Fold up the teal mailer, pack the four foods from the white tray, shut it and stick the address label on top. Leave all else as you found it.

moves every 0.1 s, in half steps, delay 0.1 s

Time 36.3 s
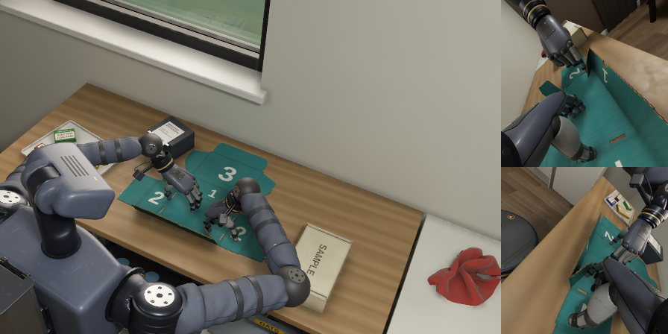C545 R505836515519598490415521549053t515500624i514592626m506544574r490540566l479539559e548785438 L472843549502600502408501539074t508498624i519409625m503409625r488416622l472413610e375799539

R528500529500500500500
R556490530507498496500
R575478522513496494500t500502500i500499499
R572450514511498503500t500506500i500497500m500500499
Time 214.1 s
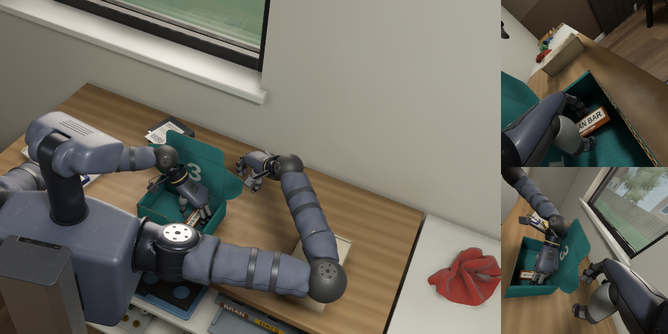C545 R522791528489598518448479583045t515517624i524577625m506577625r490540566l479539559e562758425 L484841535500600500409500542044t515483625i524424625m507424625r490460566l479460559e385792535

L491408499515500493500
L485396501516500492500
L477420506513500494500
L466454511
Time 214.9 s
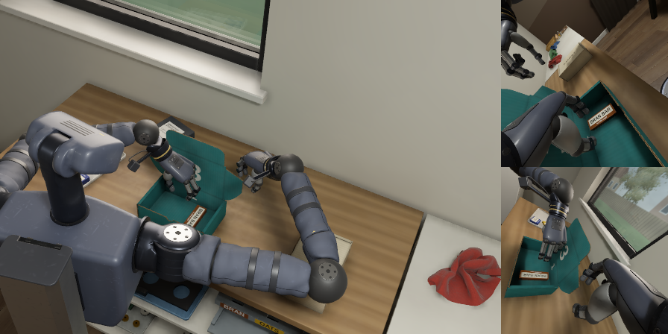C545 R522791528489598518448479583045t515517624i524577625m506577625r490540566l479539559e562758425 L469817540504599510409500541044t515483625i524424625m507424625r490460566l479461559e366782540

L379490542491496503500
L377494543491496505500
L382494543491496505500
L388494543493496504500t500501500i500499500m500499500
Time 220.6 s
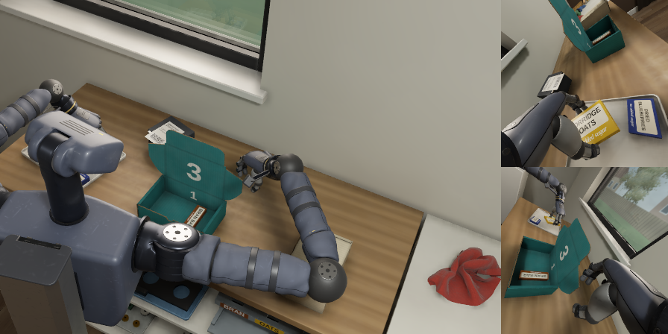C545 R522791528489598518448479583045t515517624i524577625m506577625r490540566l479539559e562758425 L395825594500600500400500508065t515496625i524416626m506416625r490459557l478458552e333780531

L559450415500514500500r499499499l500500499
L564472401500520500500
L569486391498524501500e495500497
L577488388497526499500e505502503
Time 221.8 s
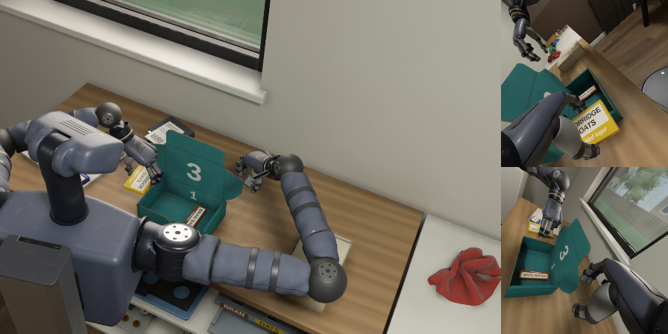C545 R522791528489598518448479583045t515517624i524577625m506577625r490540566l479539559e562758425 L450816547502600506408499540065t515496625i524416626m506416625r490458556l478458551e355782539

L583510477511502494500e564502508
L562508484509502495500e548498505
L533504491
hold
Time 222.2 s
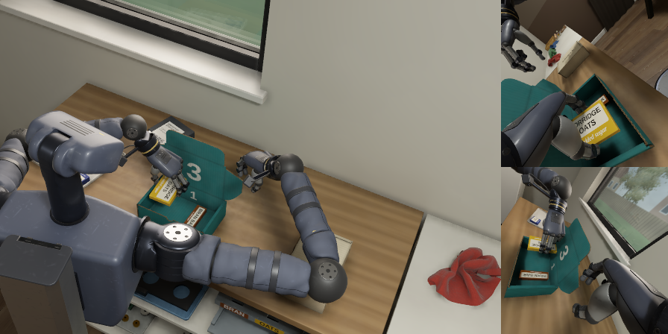C545 R522791528489598518448479583045t515517624i524577625m506577625r490540566l479539559e562758425 L467818542505599513409499542065t515496625i524416626m506416625r490458556l478458551e366782540

hold
hold
hold
hold
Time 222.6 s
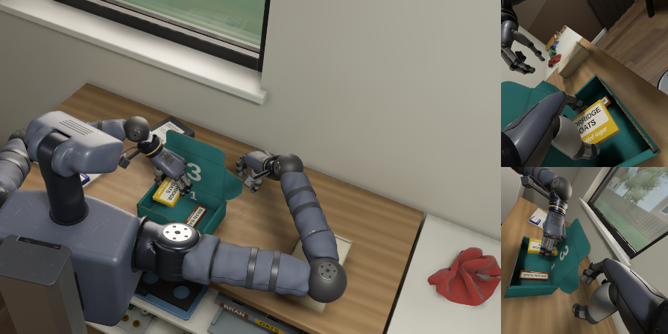C545 R522791528489598518448479583045t515517624i524577625m506577625r490540566l479539559e562758425 L467818542506599513409500542065t515496625i524416626m506416625r490458556l478458551e366783540

L499534498
L499568496496500501500
L499580498491500503500
L501572502485500507500
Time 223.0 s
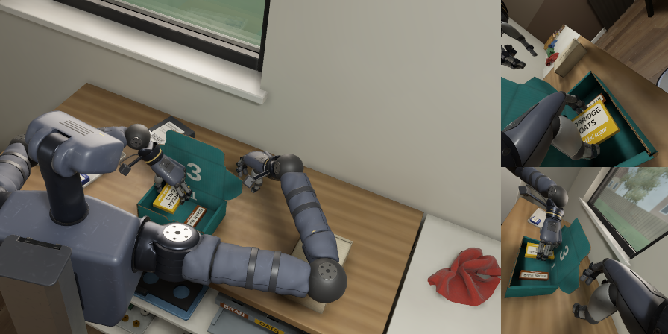C545 R522791528489598518448479583045t515517624i524577625m506577625r490540566l479539559e562758425 L467829542504599509409500542065t515496625i524416626m506416625r490458556l478458551e366789538

L501562502485500507500
L501550502489500506500
L500536500492500503500
L500526500496500501500t499491500i500504499m500505499r500499500
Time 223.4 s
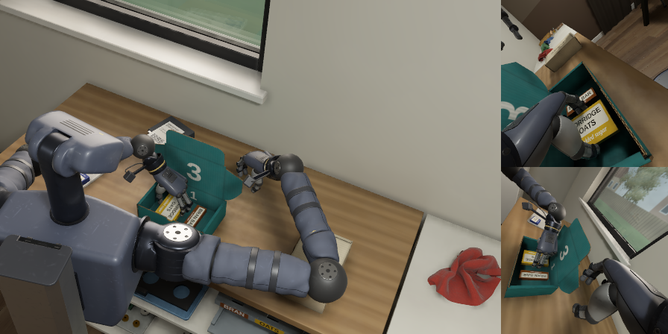C545 R522791528489598518448479583045t515517624i524577625m506577625r490540566l479539559e562758425 L467841542500600500409500542065t515496625i524416626m506416625r490458556l478458551e370794536

L500514500t500497500i500501500m500502500
Lt500501500i500499500m500499500r500501500
Lt500502500i500498500m500498500r500501500
Lt500503500i500497500m500497500
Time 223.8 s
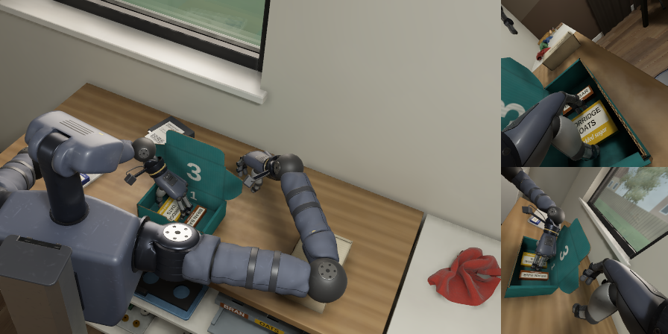C545 R522791528489598518448479583045t515517624i524577625m506577625r490540566l479539559e562758425 L467842542500600500409500542069t515498624i524414625m506414625r490458556l478458551e370795535

Lt500504500i500495500m500496500
Li500493500m500492500r500500503l501501503
Lt500501500r500501504l500501503
Lt500499500i500497500r500501507l501502506
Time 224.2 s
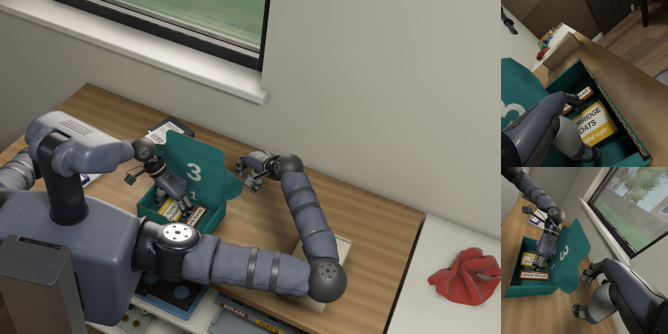C545 R522791528489598518448479583045t515517624i524577625m506577625r490540566l479539559e562758425 L467842542500600500409500542080t515502624i524407625m506407625r490459559l478459553e370795535

Ll500501503
Lr500500504
Ll500500502
Lr500500502
hold
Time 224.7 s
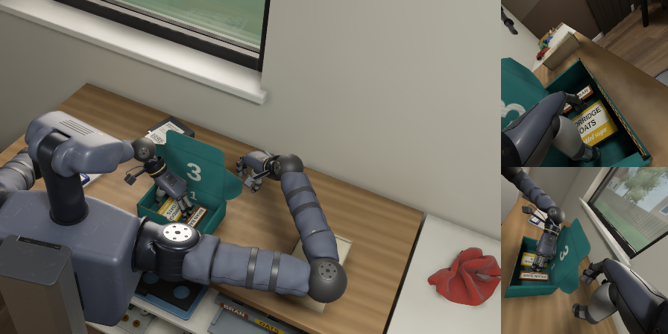C545 R522791528489598518448479583045t515517624i524577625m506577625r490540566l479539559e562758425 L467842542500600500409500542080t515501624i524406625m506406625r490459565l478461558e370795535

Ll501500502
L500496500
L500472500504500499500e492480509
L497442499509500497500
L494412500515500493500
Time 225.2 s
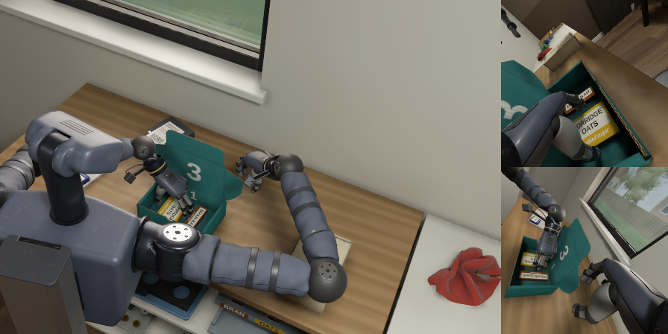C545 R522791528489598518448479583045t515517624i524577625m506577625r490540566l479539559e562758425 L467837542501600503409500542080t515501624i524406625m506406625r490459566l479461559e368791537

L487400500516500492500
L480420504513500494500
L472448509
L451470516496498501500
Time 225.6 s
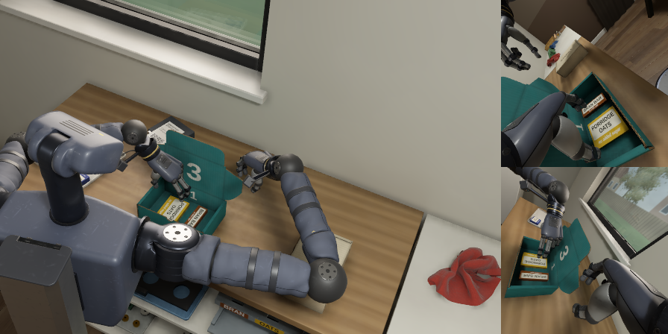C545 R522791528489598518448479583045t515517624i524577625m506577625r490540566l479539559e562758425 L463820543506599512409500542080t515501624i524406625m506406625r490459566l479461559e362784539

L429478521491498503500
L408484526489498506500e429488490
L396486530487496506500e422484486
L390488536489494506500
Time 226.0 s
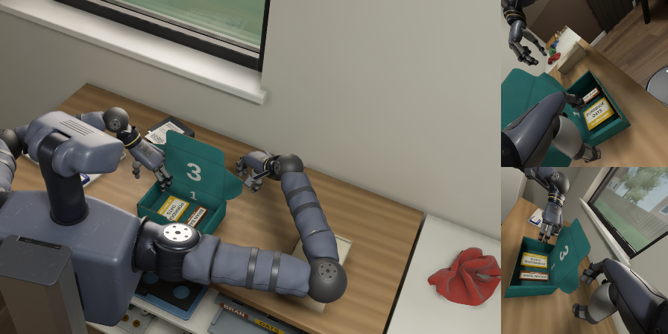C545 R522791528489598518448479583045t515517624i524577625m506577625r490540566l479539559e562758425 L445816548502600505408500539080t515501624i524406625m506406625r490459566l479461559e348781537

L389490539491494505500
L394494541492492503500
L400494548496488501500
L402496562498482501500
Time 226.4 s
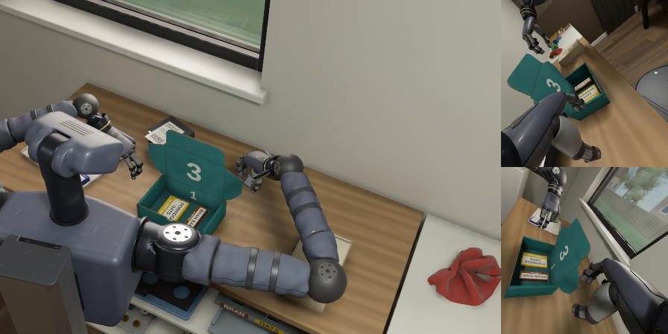C545 R522791528489598518448479583045t515517624i524577625m506577625r490540566l479539559e562758425 L422814557501600500406501533080t515501624i524406625m506406625r490459566l479461559e332780531

L407496575499476503500i500499500e452482476
L409496589501468502500
L410494599500462500500
L412496605500460500500
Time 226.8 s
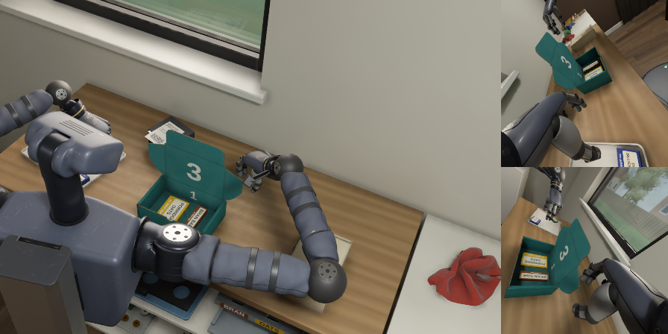C545 R522791528489598518448479583045t515517624i524577625m506577625r490540566l479539559e562758425 L402813576501600500401501511080t515501624i524405626m506406625r490459566l479461559e324777527

L417498605501460502500
L422498602501464502500
L424498596501468502500m500499500
L428502587503472501500e518486515
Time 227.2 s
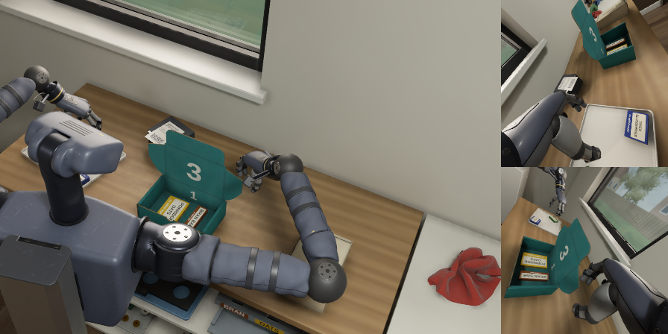C545 R522791528489598518448479583045t515517624i524577625m506577625r490540566l479539559e562758425 L385813597500600499401500485080t515501624i524405626m506406625r490459566l479461559e325775528

L431508579503478501500e525486519
L434522574503484501500e535488524
L438536569500488500500
L448540559500490500500
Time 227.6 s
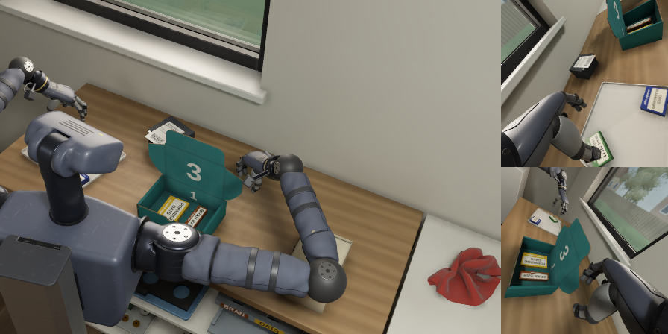C545 R522791528489598518448479583045t515517624i524577625m506577625r490540566l479539559e562758425 L370817613501600499404501471081t515501624i524405626m506405625r490459566l479461559e333773533

L462536544501492502500
L480520523
L494506508
hold
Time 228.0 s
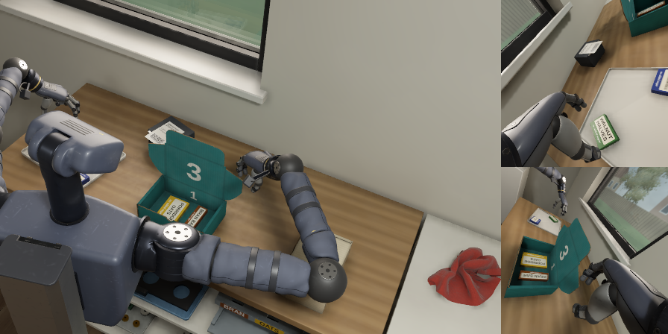C545 R522791528489598518448479583045t515517624i524577625m506577625r490540566l479539559e562758425 L365822619500600499405500468081t515501624i524405626m506405625r490459566l479461559e342772537

hold
hold
hold
Le506514498
Le509522497
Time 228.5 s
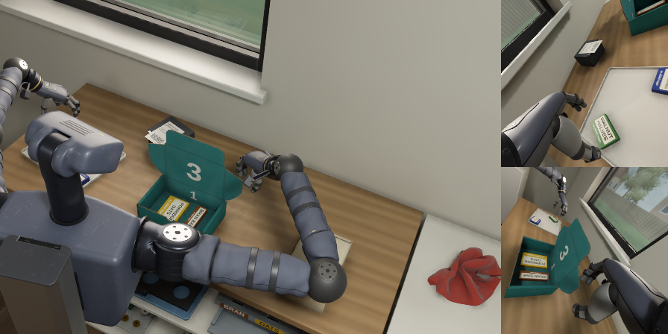C545 R522791528489598518448479583045t515517624i524577625m506577625r490540566l479539559e562758425 L365822620500600500405500468081t515501624i524405626m506405625r490459566l479461559e342773537

hold
Le513516500
hold
Le517516501
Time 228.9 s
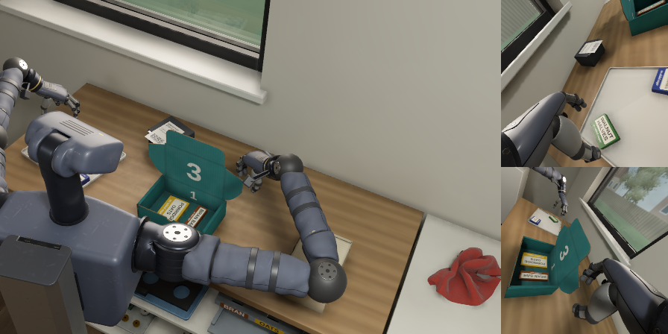C545 R522791528489598518448479583045t515517624i524577625m506577625r490540566l479539559e562758425 L365822619500600500405500468081t515501624i524405626m506405625r490459566l479461559e344776537

hold
Le519514500
Le521514501
hold
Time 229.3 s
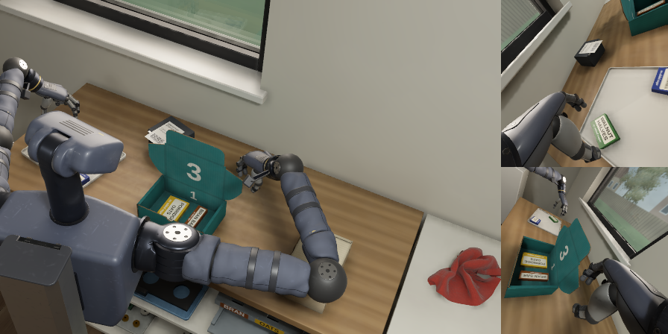C545 R522791528489598518448479583045t515517624i524577625m506577625r490540566l479539559e562758425 L365822619500600500405500468081t515501624i524405626m506405625r490459566l479461559e348779538

Le517506501
Le524508503
hold
Le517504501
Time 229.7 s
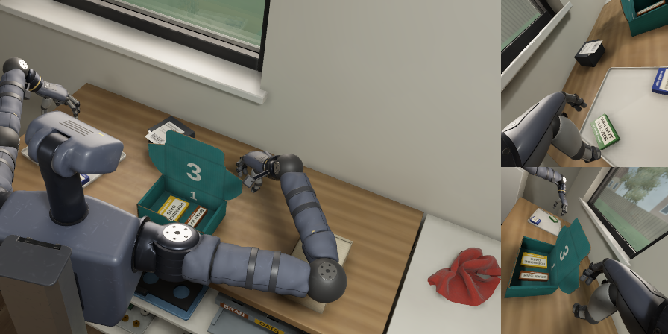C545 R522791528489598518448479583045t515517624i524577625m506577625r490540566l479539559e562758425 L365822619500600500405500468081t515501624i524405626m506405625r490459566l479461559e352780538

Le524502503
Le524500503
Le524498503
hold
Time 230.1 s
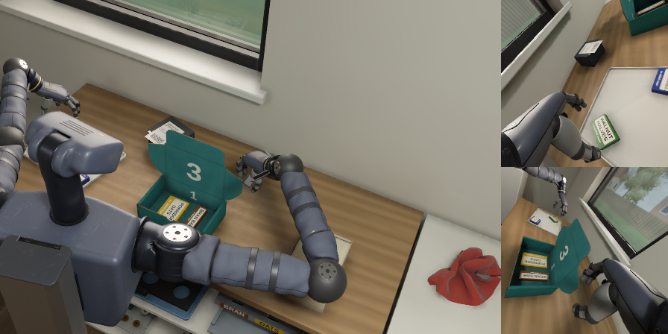C545 R522791528489598518448479583045t515517624i524577625m506577625r490540566l479539559e562758425 L365822619500600500405500468081t515501624i524405626m506405625r490459566l479461559e356780539

Le520496502
Le522492503
Le522490503
L500506500
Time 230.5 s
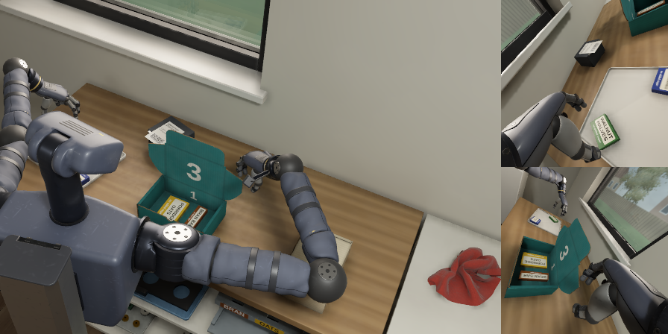C545 R522791528489598518448479583045t515517624i524577625m506577625r490540566l479539559e562758425 L365822619500600500405500468081t515501624i524405626m506405625r490459566l479461559e360779540

L502536499e508504499
L502566499
L504576501
L503570501
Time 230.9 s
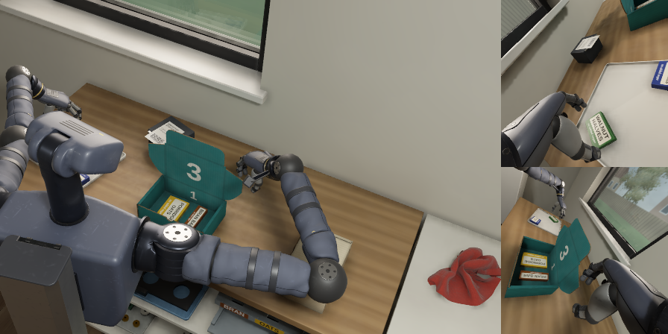C545 R522791528489598518448479583045t515517624i524577625m506577625r490540566l479539559e562758425 L366833619500600499405500468081t515501624i524405626m506405625r490459566l479461559e360780540

L500556500
L501540497502500499500
L501520497e501512497
hold
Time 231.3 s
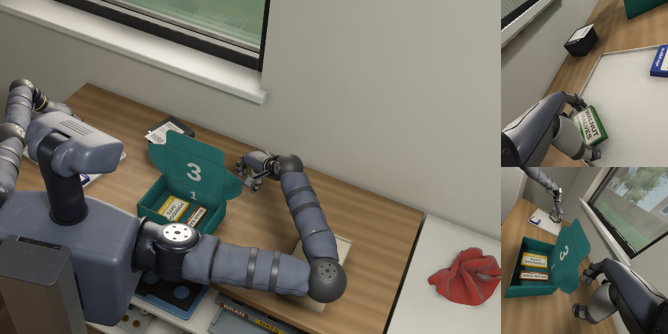C545 R522791528489598518448479583045t515517624i524577625m506577625r490540566l479539559e562758425 L366842619500600500405500468081t515501624i524405626m506405625r490459566l479461559e356779540

L500500500
Lt500495500i500505500m500505500
hold
Lt500495500i500504500m500505500
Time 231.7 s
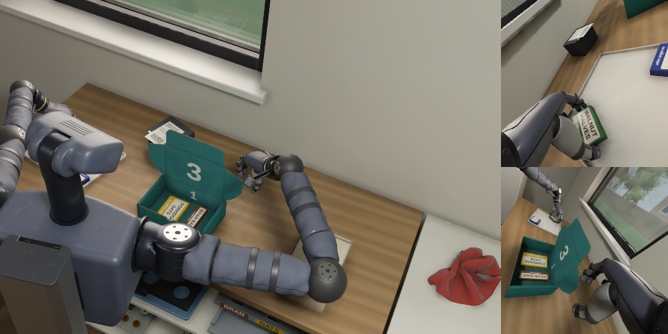C545 R522791528489598518448479583045t515517624i524577625m506577625r490540566l479539559e562758425 L366842619500600500405500468073t515497624i524409626m506409625r490459566l479461559e356780540

Lt500495500i500505500m500505500
Lt500495500m500505500
Lt501500500i500505500m500505500
Lt500496500i500501500m500501500
Lt500491500i500502500m500502500r500500498l500500498
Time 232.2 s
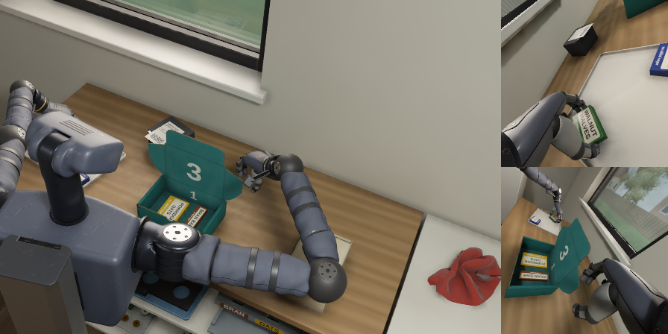C545 R522791528489598518448479583045t515517624i524577625m506577625r490540566l479539559e562758425 L366842619500600500405500468067t515495624i524413625m506413625r490459566l479461559e356780540

Lt500485500i499503500m500503499r500500497
Lt500487500i499505500m500505499r500500497l501500497
Lt500488500i499507500m500507499r500500497
Li500507500r500500497l501499498
Lr500500497l500500498
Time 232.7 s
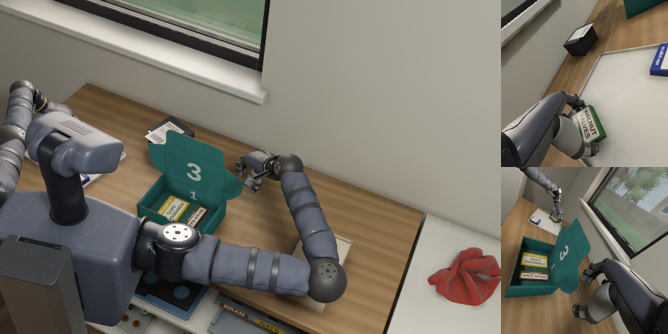C545 R522791528489598518448479583045t515517624i524577625m506577625r490540566l479539559e562758425 L366842619500600500405500468065t515493624i524413625m506413625r490460562l479460556e357780540

hold
Lr500499497l500500498
hold
Lr500499497l500499498
L499484503
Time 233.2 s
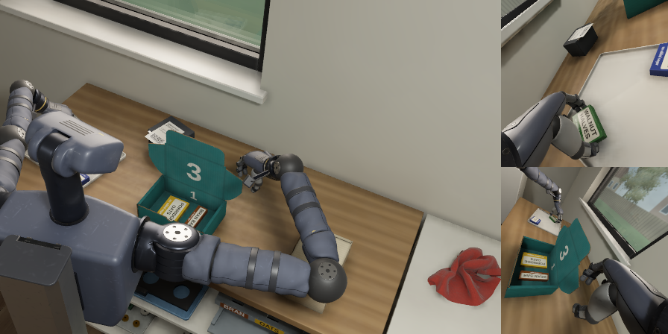C545 R522791528489598518448479583045t515517624i524577625m506577625r490540566l479539559e562758425 L366842619500600500405500468065t515493625i524413625m506413625r490459558l479460553e356780540

L499460504
L504438499r500499499l500499499
L512428485500502500500
L528428470500504500500
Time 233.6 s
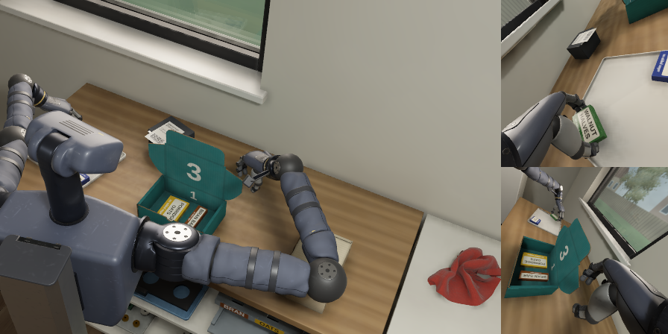C545 R522791528489598518448479583045t515517624i524577625m506577625r490540566l479539559e562758425 L366833619500600500405500468065t515493625i524413625m506413625r490458556l478459551e363784539

L546434453498508501500
L555442442498510501500
L552460441500510500500
L547476445500510500500e511558471
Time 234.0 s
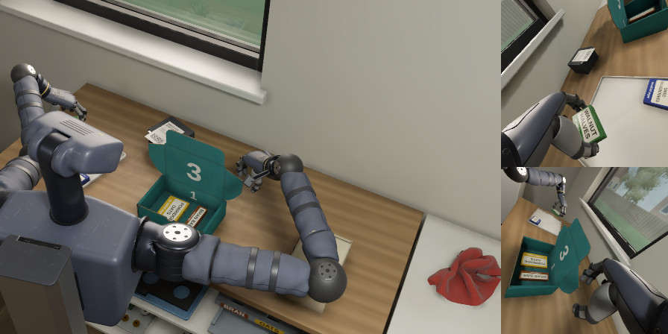C545 R522791528489598518448479583045t515517624i524577625m506577625r490540566l479539559e562758425 L376819609500600501404500474065t515493625i524413625m506413625r490458556l478458551e378794535

L547486445498514501500e450572464
L557492429497522499500e415572459
L567494410497530497500e419560457
L576494399497536499500e435544462
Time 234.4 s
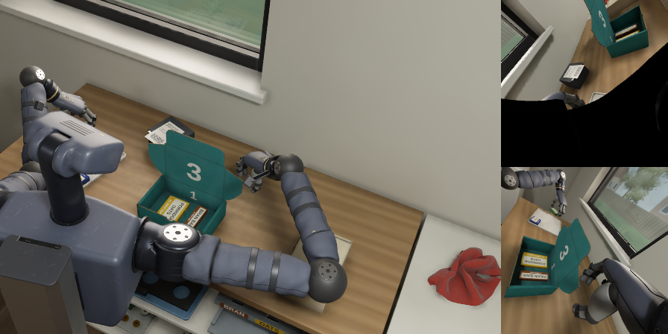C545 R522791528489598518448479583045t515517624i524577625m506577625r490540566l479539559e562758425 L387816595499600501401499486065t515493625i524413625m506413625r490458556l478458551e366808527

L581494395497540499500e450530470
L584496397497540499500e459518478
L585496400497538497500e462506487
L586496409497536497500t501488499r499499500e466494499
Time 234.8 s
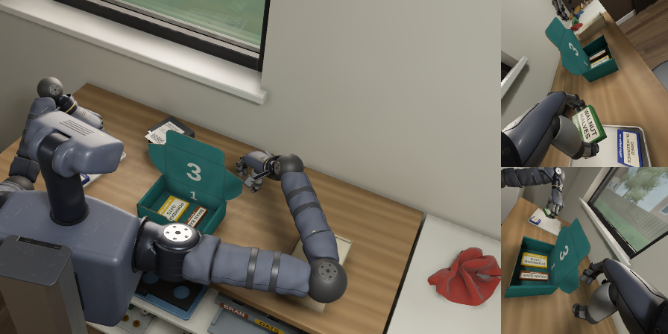C545 R522791528489598518448479583045t515517624i524577625m506577625r490540566l479539559e562758425 L404815573499600502401499515065t515493625i524413625m506413625r490458556l478458551e356813522

L589498418497530499500e473482509
L593500431497522499500e485474518
L595500443497514497500e497468524
L600502452501510496500e520476523
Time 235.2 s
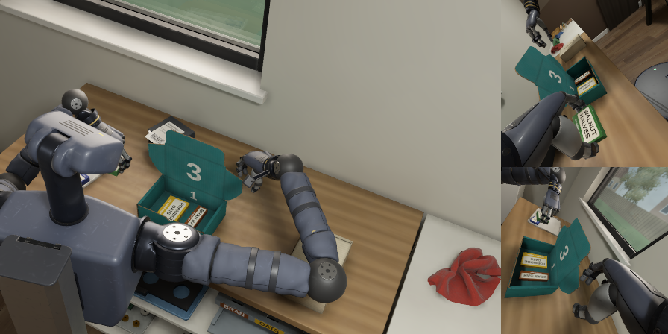C545 R522791528489598518448479583045t515517624i524577625m506577625r490540566l479539559e562758425 L423814556499600501406499535065t515493624i524413625m506413625r489457556l478458551e354808526

L606506459505506496500
L611508461507504496500
L612508463509504495500
L604510466511504494500e554488512
